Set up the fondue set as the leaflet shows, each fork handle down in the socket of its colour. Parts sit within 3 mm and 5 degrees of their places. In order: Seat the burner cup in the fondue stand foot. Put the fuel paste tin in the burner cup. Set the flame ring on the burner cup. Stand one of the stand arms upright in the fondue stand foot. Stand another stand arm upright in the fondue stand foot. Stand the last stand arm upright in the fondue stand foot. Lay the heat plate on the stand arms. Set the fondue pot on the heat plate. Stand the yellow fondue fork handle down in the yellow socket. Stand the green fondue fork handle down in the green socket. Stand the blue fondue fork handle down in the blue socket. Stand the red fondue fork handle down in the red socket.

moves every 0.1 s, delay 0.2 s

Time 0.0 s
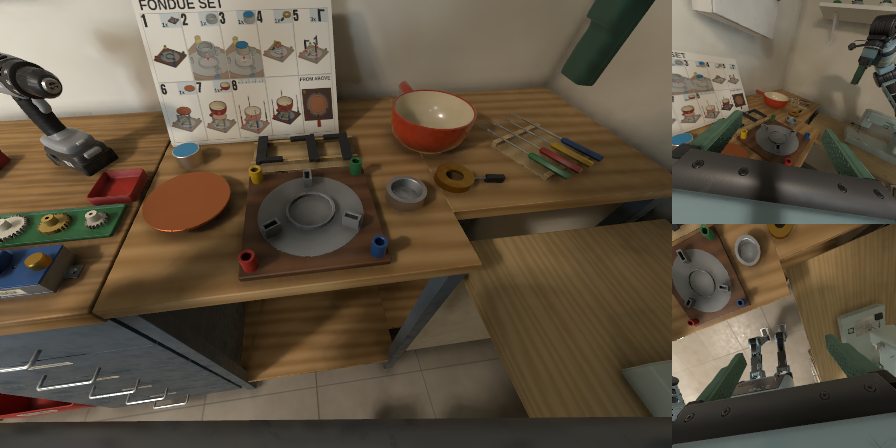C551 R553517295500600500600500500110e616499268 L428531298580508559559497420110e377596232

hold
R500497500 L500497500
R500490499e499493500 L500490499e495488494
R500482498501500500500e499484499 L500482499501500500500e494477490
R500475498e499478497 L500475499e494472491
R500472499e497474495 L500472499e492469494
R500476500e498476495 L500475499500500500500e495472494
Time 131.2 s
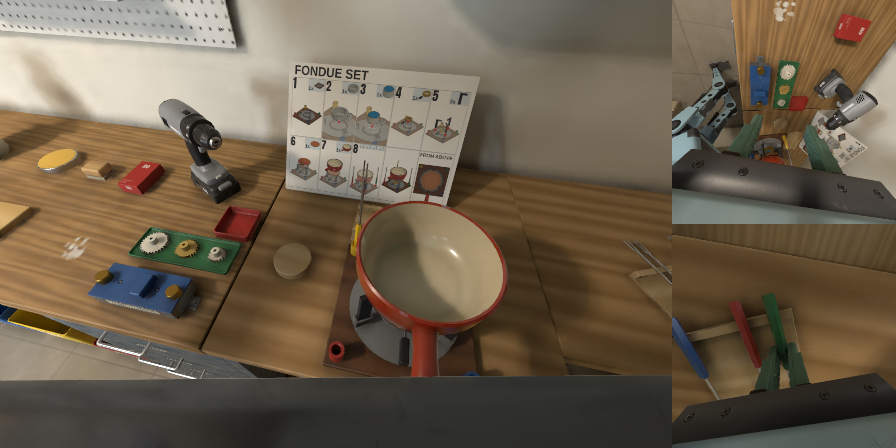C551 R664617294499600500401499483012e647534224 L376543315542589519523469592058e357541243

R475490538509488510500
R472492536510488510500
R469492533510488511500
R468493530509488511500
R467493528509487511500
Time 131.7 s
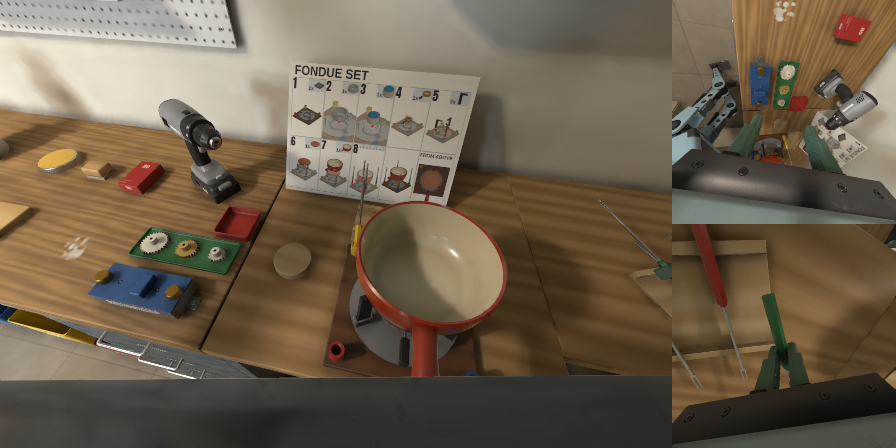C551 R652609312482597513408487463012e647543230 L376543315542589519523469592058e357541243

R467493525509487511500
R466493522509488511500
R466493520509488511500e496510513
R465492518509488511500
R465492516509488511500
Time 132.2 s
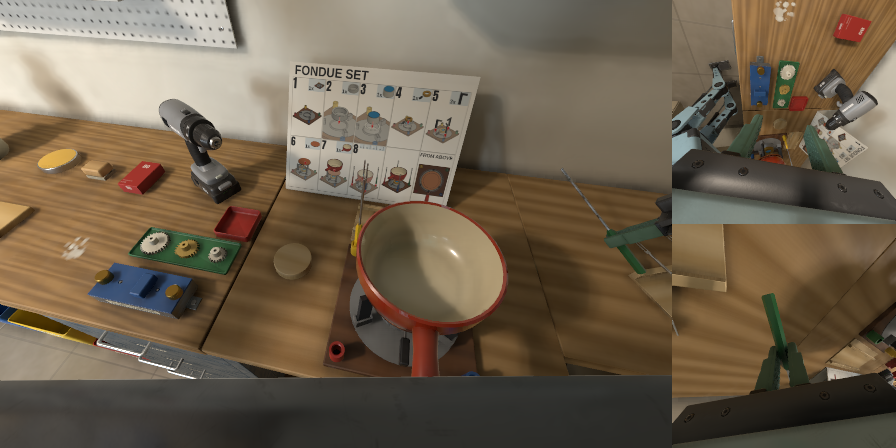C551 R633605327458588522423478440012e646552239 L376543315542589519523469592058e357541243

R464493514509489511500
R464491512510489511500
R464491510510489511500
R464490507510490512500
R464489505511490512500
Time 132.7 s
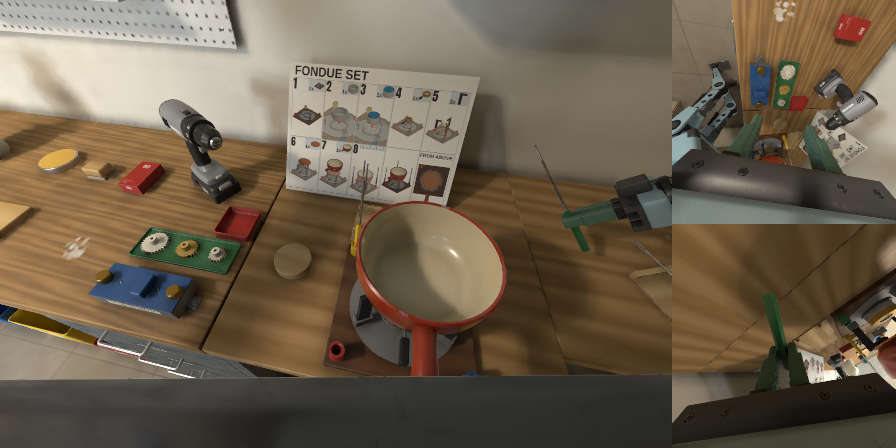C551 R613601336435573524444477420012e643559246 L376544315542589519523469592058e357541243

R464489503511490512500
R464489502511491512500
R465489499511492513500
R465488496511493513500
R466488493511494514500
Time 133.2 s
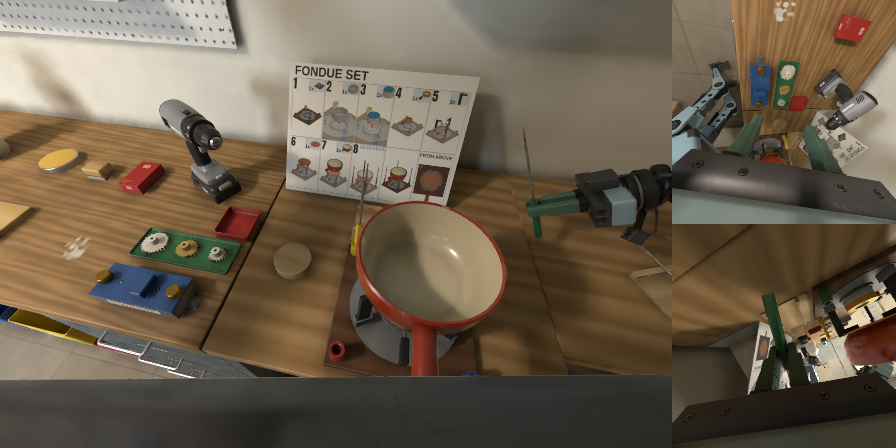C551 R593595339417551523465485408012e640566249 L376543315542589519523469592058e357541243

R466489490511495514500
R467492485511496515500
R467494479510497516500
R469500473506499515500e501511480
R473504470503500513500
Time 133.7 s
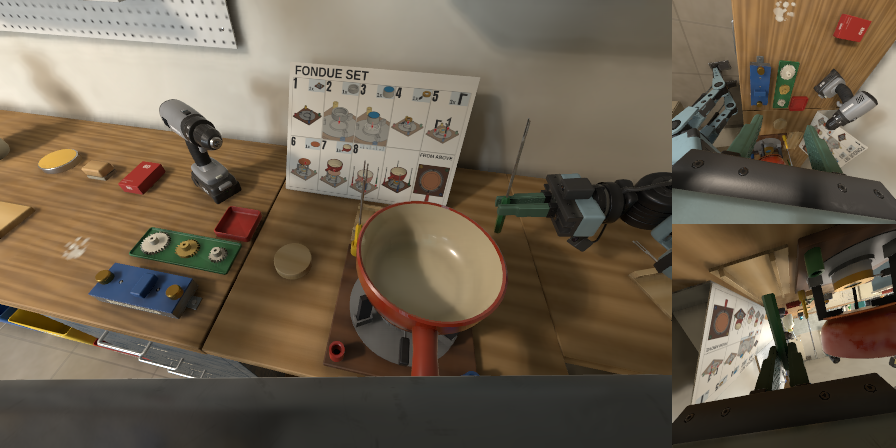C551 R574589334405522521478498403012e639573246 L376543315542589519523469592058e357541243

R480506475501500509500
R487506483500500506500
R494504492
hold
hold
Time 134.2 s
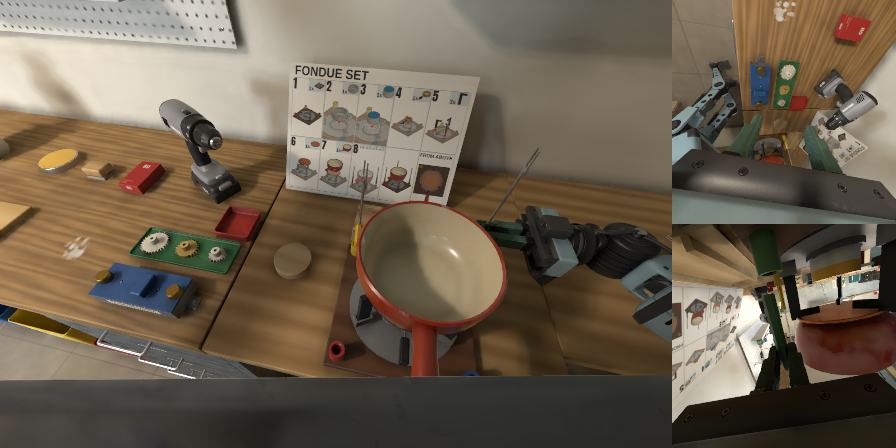C551 R561590321402501522478499402012e639578236 L376543315542589519523469592058e357541243

hold
R500500499
hold
hold
hold
R499504500
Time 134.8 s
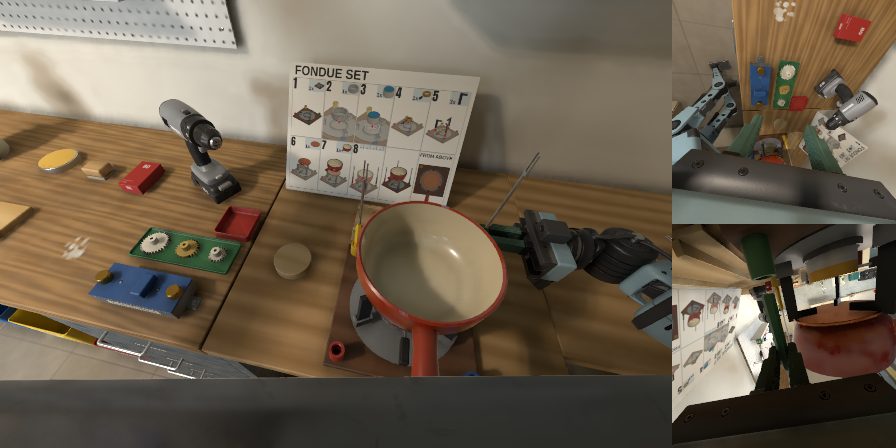C551 R561591320402500522478499402012e639578236 L376543315542589519523469592058e357541243

R498508499500499500500
R498509499
R499508500
R500510500
R500511500
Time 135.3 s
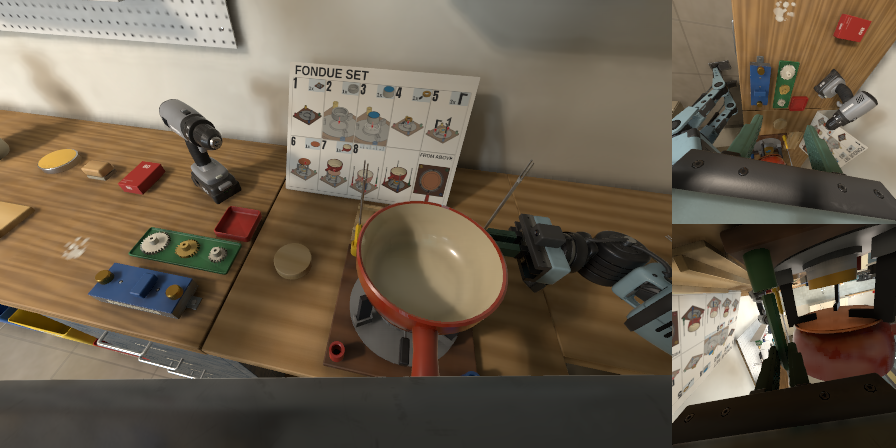C551 R560594320402500521479499402012e638580236 L376543315542589519523469592058e357541243

R500512499
R500512500
R500511500
R500509500
R500506500
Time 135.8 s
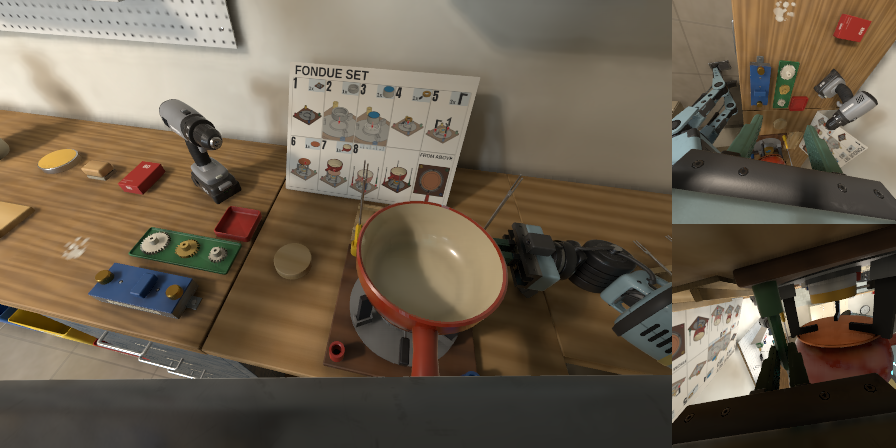C551 R560600320402500521479499402012e636583236 L376543315542589519523469592058e357541243

hold
hold
R500500500500500500516
hold
hold
hold
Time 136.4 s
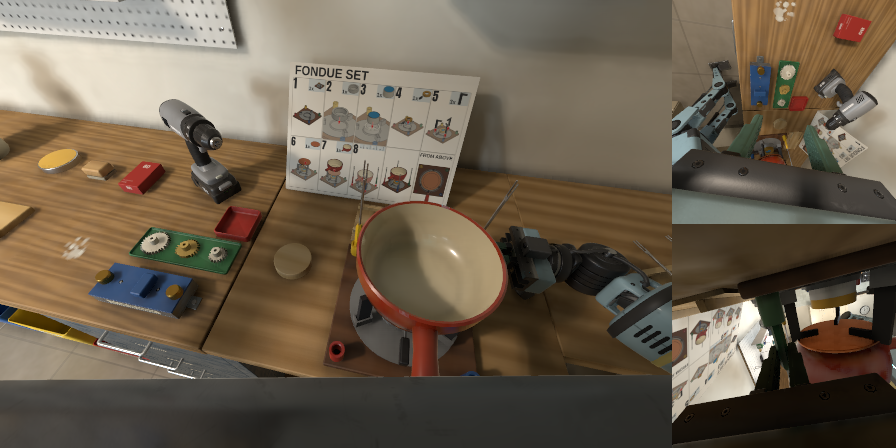C551 R560602320402500521479499402018e635585236 L376543315542589519523469592058e357541243

hold
hold
hold
hold
R502500500
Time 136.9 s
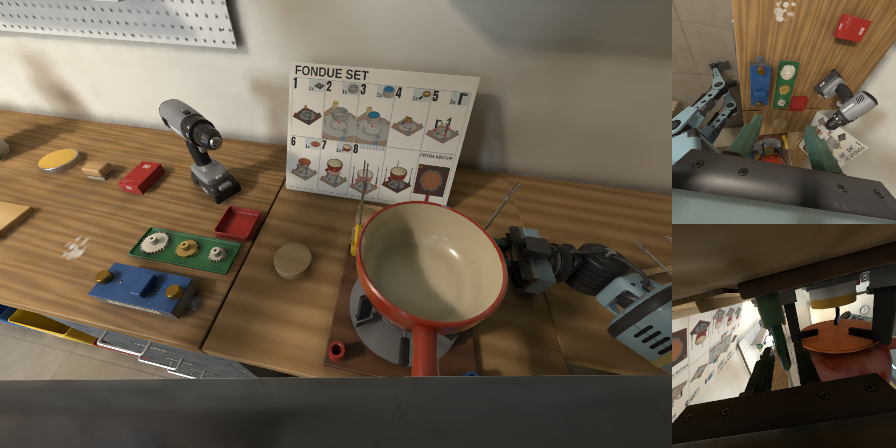C551 R560602319402500521479499402028e635585236 L376543315542589519523469592058e357541243

R511500498
R523502496499501498500
R533508498498501494500
R540514503496502490500
R543518507494503487500
